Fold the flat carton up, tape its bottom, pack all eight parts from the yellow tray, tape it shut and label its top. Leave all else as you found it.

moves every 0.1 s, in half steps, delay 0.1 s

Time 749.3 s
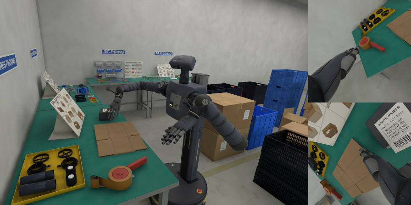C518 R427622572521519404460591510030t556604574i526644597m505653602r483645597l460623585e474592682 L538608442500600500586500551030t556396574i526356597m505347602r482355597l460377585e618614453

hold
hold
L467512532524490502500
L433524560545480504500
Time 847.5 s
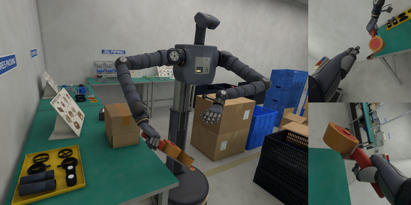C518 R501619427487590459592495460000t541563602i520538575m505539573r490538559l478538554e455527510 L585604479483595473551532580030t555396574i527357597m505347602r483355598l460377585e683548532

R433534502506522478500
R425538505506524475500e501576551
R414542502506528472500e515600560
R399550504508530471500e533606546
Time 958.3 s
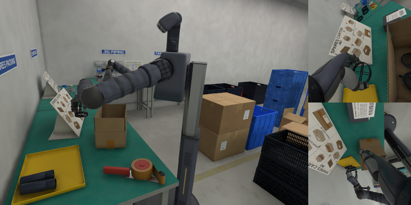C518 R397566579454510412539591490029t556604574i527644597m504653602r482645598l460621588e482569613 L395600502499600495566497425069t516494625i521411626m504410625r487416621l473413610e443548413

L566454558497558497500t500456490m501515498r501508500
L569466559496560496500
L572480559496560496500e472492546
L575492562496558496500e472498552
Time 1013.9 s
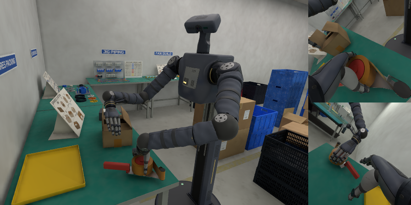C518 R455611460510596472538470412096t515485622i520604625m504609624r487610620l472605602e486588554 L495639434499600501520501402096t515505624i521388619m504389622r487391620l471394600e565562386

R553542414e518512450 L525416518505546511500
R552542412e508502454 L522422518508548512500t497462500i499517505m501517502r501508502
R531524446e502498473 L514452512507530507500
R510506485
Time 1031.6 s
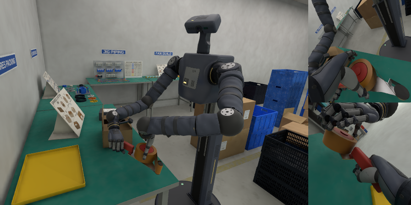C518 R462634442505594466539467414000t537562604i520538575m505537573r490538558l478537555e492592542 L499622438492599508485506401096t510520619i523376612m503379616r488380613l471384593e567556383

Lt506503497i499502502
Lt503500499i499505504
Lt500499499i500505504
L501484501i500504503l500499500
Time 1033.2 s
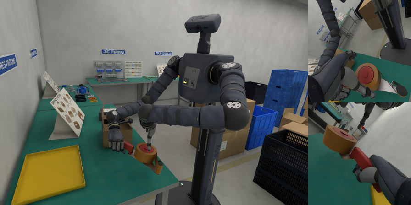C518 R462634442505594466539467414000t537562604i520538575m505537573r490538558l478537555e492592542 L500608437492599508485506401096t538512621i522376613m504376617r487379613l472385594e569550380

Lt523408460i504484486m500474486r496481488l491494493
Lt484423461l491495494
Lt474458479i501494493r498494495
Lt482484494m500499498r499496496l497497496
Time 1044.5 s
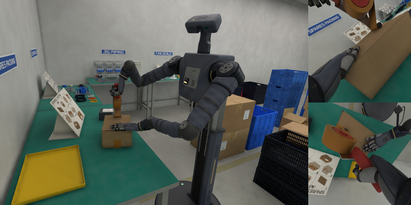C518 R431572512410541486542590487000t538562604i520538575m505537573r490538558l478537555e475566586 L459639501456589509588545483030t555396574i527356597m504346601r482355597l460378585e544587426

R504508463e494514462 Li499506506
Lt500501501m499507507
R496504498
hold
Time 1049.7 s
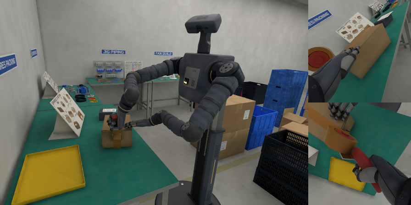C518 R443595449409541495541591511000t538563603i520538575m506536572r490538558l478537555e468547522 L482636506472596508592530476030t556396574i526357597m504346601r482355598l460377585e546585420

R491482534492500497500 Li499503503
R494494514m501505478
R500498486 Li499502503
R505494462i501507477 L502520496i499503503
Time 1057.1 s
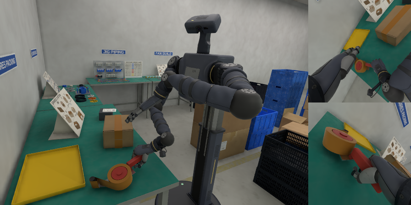C518 R485650444473596503404472500000t537547616i520539598m505539587r490535567l479535560e507593520 L500583436514599500599486496030t556396574i526356596m504347602r482356598l460377585e573538376

Rt484456503i501555514m499559526r497570544l492562540
Rt490474497i498530498m500537506r499550514l494561516
Rt491478494i497511497m500518500r501521500l497540495
Rt493481494r500511498l500514495
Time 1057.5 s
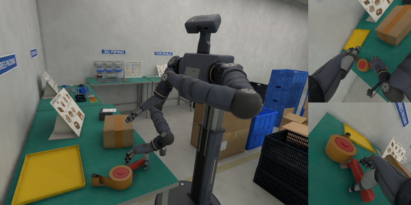C518 R485649444473596502404473501091t519497626i522603625m504602626r487597623l472594607e507593521 L500582436514599500599486496030t556396574i526356596m504347602r482356598l460377585e573538376

Rt494485494
Rt497491496
Rt498496498r500502499l500501500e513506502
Rt499500500l500502499e522512506
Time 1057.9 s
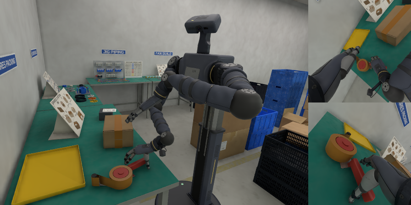C518 R485649444473596502404473501096t512480620i521603625m504606626r487606622l472602603e507594521 L500583436514599500599486496030t556396574i526356596m504347602r482356598l460377585e573538376

R504496502t501508503i500497500m500496499r500496500l500499501
R517468500t503518504i500489500m500488499r500488500l500492504e494498500
R527438502500498500500t503517504r500488500l500491504e479490501
R524422513497492491500t502513502i501493499m500488500r500488500l501492503e471496522
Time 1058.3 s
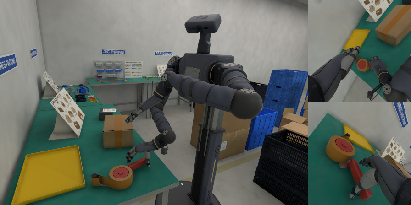C518 R487644444473596502404473500089t514492623i520594627m504598625r487598622l472598605e509595521 L500583436514599500599486496030t556396574i526356596m504347602r482356598l460377585e573538376

R512420530495486483500t500509501i501491500m500487501r500488500l501493503
R493422554491476470500i500488500m500488500r500488500l500487502
R478422573486466459500t500504499i500489500m500488500r500488500l500484501
R471422583484462454500t500506500i500489500m500488500r500488500l500488500e433484630
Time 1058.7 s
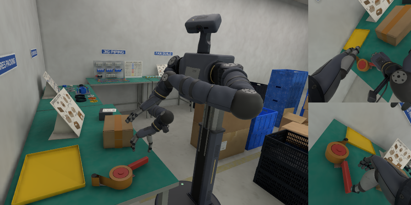C518 R489627452491599494401490487063t515504625i521582626m504582625r487583622l473584610e500595532 L500583436514599500599486496030t556396574i526356596m504347602r482356598l460377585e573537376

R469424587484462454500t500509500i500488500m500488500r500488500l500489500e441472630
R468426588483462456500t500511500i500494500m500495500r500495500l500495500e452464633
R468432591481460457500t500510500i500494500m500495500r500495500l500495500
R466436595481460457500t500511500
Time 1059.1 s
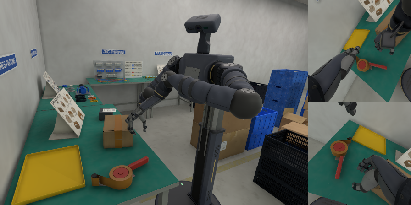C518 R484611471527595485411519458041t515515625i521571626m504570625r487571622l472572609e487589561 L500583436514599500599486496030t556396574i526356596m504347602r482356598l460377585e573538376

R463440598480464458500t500504499i500496499m500498499
R460448601479466460500t501517496i500490497m500495498
R459456602477470464500t500503500i500499500m499500500
R456464605477476470500t501512498i500496499m500497500
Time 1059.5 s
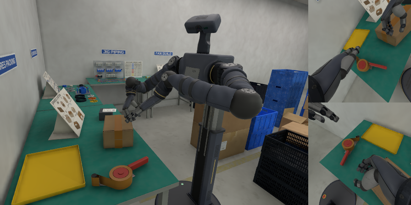C518 R477598493559579484435534433020t515528623i521562624m504566624r487568622l472570609e485577589 L500582436514599500599486496030t556396574i526356596m504347602r482356598l460377585e573538376

R456476608478480474500t500497501i500505501m500502501
R456488610478486480500t500497501
R454498609481492485500
R454508609482500492500e539472553
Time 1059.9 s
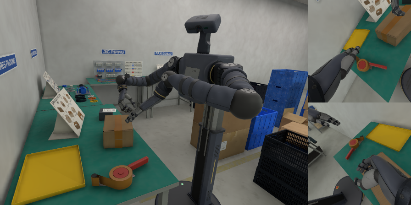C518 R468594517574565480450532419024t515527624i521566625m504567625r487568622l472570609e491567608 L500582436514599500599486496030t556396574i526356596m504347602r482356598l460377585e573538376

R457518609484506501500e544472552
R460528609488512508500
R462532605488518514500
R465536602492522521500
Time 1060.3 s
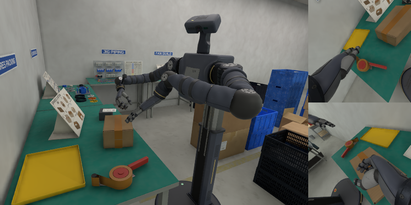C518 R460597538572563470446523419026t515526624i521567625m504567625r487568622l472570609e501560620 L500583436514599500599486496030t556396574i526356596m504347602r482356598l460377585e573538376

R466540598495526527500e571502532
R468544597496532534500
R470546597496536540500 L500500500
R473546594500536544500
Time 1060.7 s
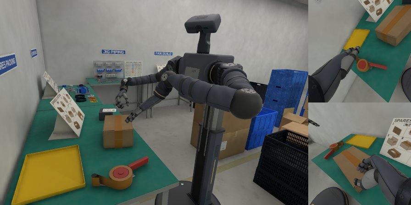C518 R449607562544575451425502434026t515526624i521567625m504567625r487568622l472570609e516560627 L500582436514599500599486497030t556396574i526356596m504347602r482356598l460377585e573537376

R476544588503538547500
R481542582503538547500e591560474
R482540574504536548500e583562460
R484538570507536548500e574570444
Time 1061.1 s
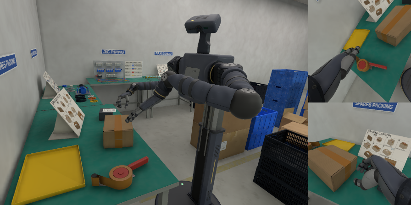C518 R442617582500584445414473458026t515526624i521567625m504567625r487568622l472570609e538573624 L500582436514599500599486497030t556396574i526356596m504347602r482356598l460377585e573538376

R484536567507536548500e561576428
R485534563508534550500e545578414
R484530559510534551500e527578400
R486530558511536550500
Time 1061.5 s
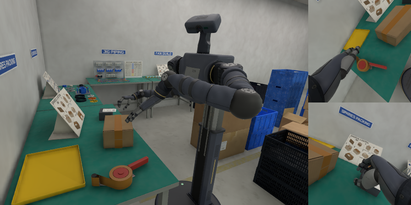C518 R437624597455578456421442478026t515526624i521567625m504567625r487568622l472570609e551589609 L500582436514599500599486496030t556396574i526356596m504347602r482356598l460377585e573537376

R487528556513534548500
R486528555513534548500e462552401
R486526552513532546500e447538418
R491516534509522530500e459520451
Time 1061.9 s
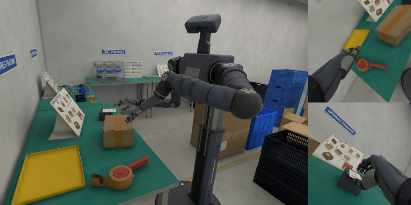C518 R433629611420557479444418491026t515526624i521567625m504567625r487568622l472570609e548603586 L500582436514599500599486496030t556396574i526356596m504347602r482356598l460377585e573537376

R495506510
hold
hold
hold
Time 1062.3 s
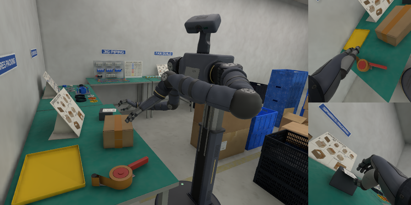C518 R432630614414550486451413492026t515526624i521567625m504567625r487568622l472570609e543606580 L500582436514599500599486496030t556396574i526356596m504347602r482356598l460377585e573537376

hold
hold
R499500499
R499500499
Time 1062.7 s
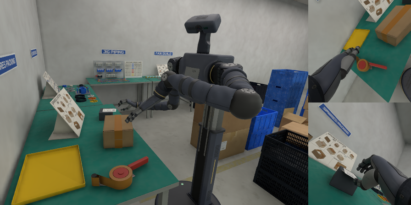C518 R432630614415550486451413492026t515526624i521567625m504567625r487568622l472570609e543606580 L500582436514599500599486496030t556396574i526356596m504347602r482356598l460377585e573537376

hold
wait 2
Lt509506503i500504505m500502502
Lt522530519i498515515m500512511r501504504l501501501
Lt515559537i496524521m500526519r503515513l503504506
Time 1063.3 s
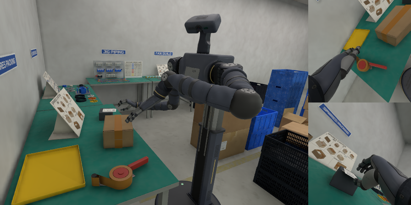C518 R431630614415550486451413492026t515526624i521567625m504567625r487568622l472570609e543606580 L500582436514599500599486496032t561400576i526359600m504348603r482356598l460377585e573537376

Lt483582544i495530520m500531517r504525518l507511512
Lt445585531m500530512r504530517l509515514
Lt449553513i499513506m500519505l507510508
Lt469530499i500503501m500512502r501512505
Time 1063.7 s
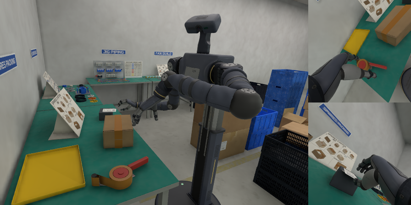C518 R431630614415550486451413492026t515526624i521567625m504567625r487568622l472570609e543606580 L500582436514599500599486496081t551482624i521391623m504382623r486381617l467388596e573537376

Lt490513497l502504503
R497502500 Lt492506498
R484510498
R470520495
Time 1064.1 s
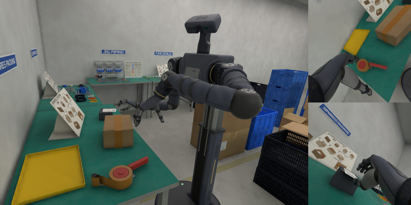C518 R431631614415550486451413492026t515526624i521567625m504567625r487568622l472570609e542606580 L500582436514599500599486496096t517512623i521398625m504394625r487393622l471396602e573537376

R468522495
R470516495
R475508496
R477504497
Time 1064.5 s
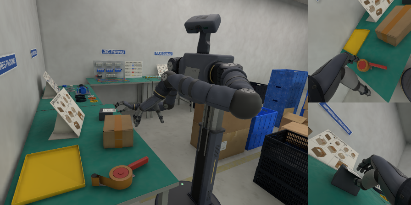C518 R424635613414550485451413492026t515526624i521567625m504567625r487568622l472570609e535606580 L500582436514599500599486496096t515512623i521398625m504394625r487393622l472395602e573537376

R487502498
R496500498
hold
hold
hold
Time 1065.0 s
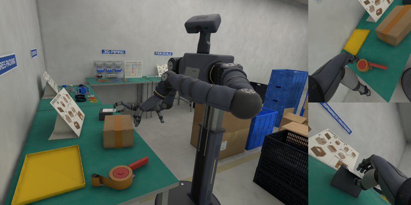C518 R421635612415550486451413492026t515526624i521567625m504567625r487568622l472570609e532605580 L500582436514599500599486496096t515512623i521398625m504394625r487393622l472395602e573537376

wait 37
Rt500505500i500496500m500495500r500495500l500495500
hold
Rt500505500i500496500m500495500r500495500l500495500
Rt500504500i500496500m500495500r500495500l500494500
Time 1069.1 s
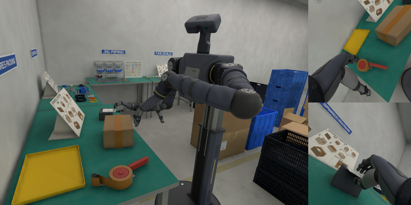C518 R421635612415550486451413492019t515530624i521564625m504564625r487564622l472566609e532605580 L500582436514599500599486496096t515512623i521396625m504394625r487393622l472395602e573537376

Rt500504500i500496500m500495500r500495500l500494500
Rt500504500i500496500m500495500r500494500l500494500
Rt500504500i500496500m500495500r500494500l500494500
Rt500505500i500496500m500495500r500494500l500494500
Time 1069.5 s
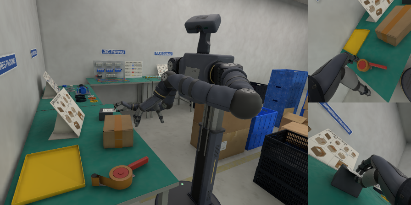C518 R421635612415550486451413492009t515535624i521559625m504558625r487558622l472559609e532605580 L500582436514599500599486496096t515512623i521396625m504394625r487393622l472395602e573537376

Rt499505500i500495500m500495500r500495500
Rt499505500i500495500m500496500
Rt500500499i500495500m500500499
Rt501511496i499496498m500497498r500496499l501497500
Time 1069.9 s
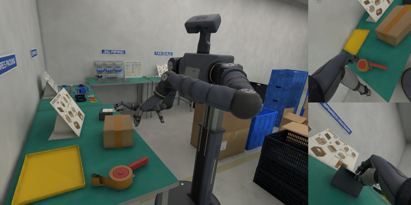C518 R422635612415550486451413492000t515538625i521554625m504553626r487552622l472553609e532605580 L500582436514599500599486496096t515512623i521396625m504394625r487393622l472395602e573537376

Rt503527488i499489494m501492496
Rt505540478i498482490m501488494r501494497
Rt506540476i499481490m501488494r502493497
Rm501487493r502492496
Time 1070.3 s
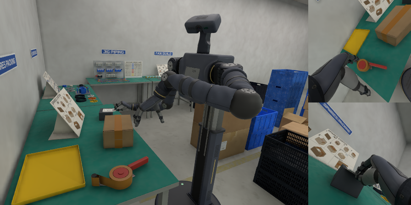C518 R421635612414550486451413491000t515541624i521552624m504553625r486551622l473550610e532605580 L500582436514599500599486496096t515512623i521396625m504394625r487393622l472395602e573537376

Rt506538477i498481490
hold
hold
hold
Rm496486492
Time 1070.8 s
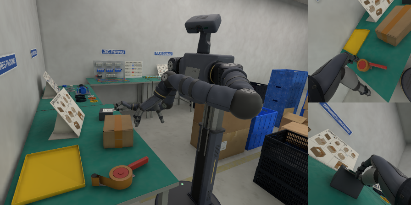C518 R421634612414549486452413491000t515542624i521552624m509553625r487551622l473550609e532605580 L500582436514599500599486496096t515512623i521396625m504394625r487393622l472395602e573537376

hold
R503504500
R510494502
R517486503
R523482503m496485491r502492496
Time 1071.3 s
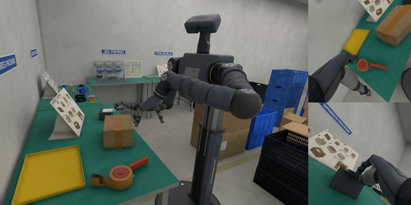C518 R422633612414549486451413491000t515542624i521552624m509553625r487550622l473550609e532605580 L499583436514599500599486497096t515512623i521396625m504394625r487393622l472395602e573538376

R524478502
R525476504
R528474506t506535479i499479489m498485492r500500501
R530472505
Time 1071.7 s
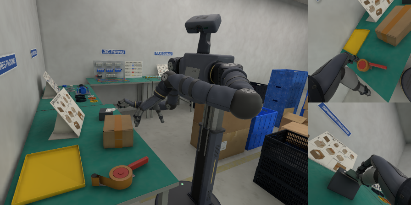C518 R428628613415550486451413492000t515544623i520553625m507553625r489543618l473550609e539606580 L500582436514599500599486496096t515512623i521396625m504394625r487393622l472395602e573537376

R532466505e544496508
R535456505
R535444505
R534432507
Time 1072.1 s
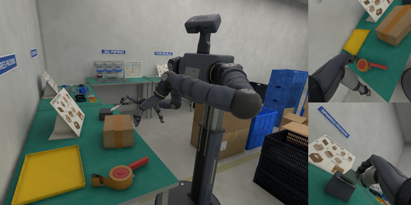C518 R435620614415550486451413492000t515544623i520553625m506553625r488544620l473550609e549605581 L500582436514599500599486496096t515512623i521396625m504394625r487393622l472395602e573538376

R534424507
R535420505e552478526
R530432505e545478524
R516464502
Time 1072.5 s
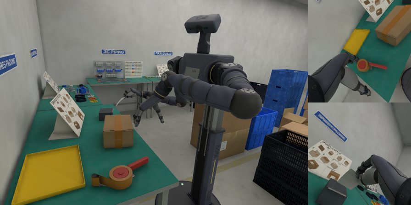C518 R443603616415550486450414492000t515544623i520553625m506553625r488544620l473550609e560601586 L500582436514599500599486496096t515512623i521396625m504394625r487393622l472395602e573537376

Rt507534479
hold
hold
hold
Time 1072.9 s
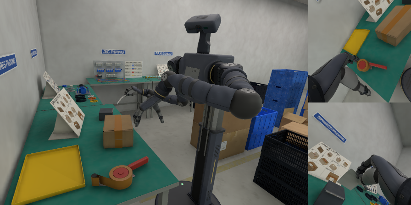C518 R444600616415550486451413492000t515544623i520553625m506553625r488544620l473550609e563600587 L500582436514599500599486496096t515512623i521396625m504394625r487393622l472395602e573537376

hold
R501500501
R501500501
hold
